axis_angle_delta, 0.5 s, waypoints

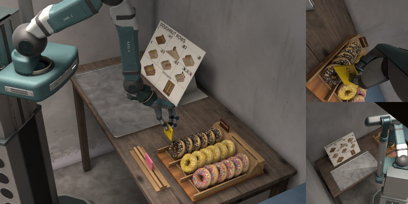R 527 138 933, 31 -28 -91, 69 72 1, 0, tips 15 39 124, 21 54 125, 4 54 125. Base. Camera 836 -1046 1903, -25 78 -57, 95 31 1

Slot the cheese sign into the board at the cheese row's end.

position: 19.5 7.2 0.1; rotation: 0.36 -0.91 0.22 1.9; thumb: 0.2 1.5 -0.5; index: -0.1 -1.0 -0.4; middle: 0.0 -0.5 -0.2
base: 0.0 0.0 0.0
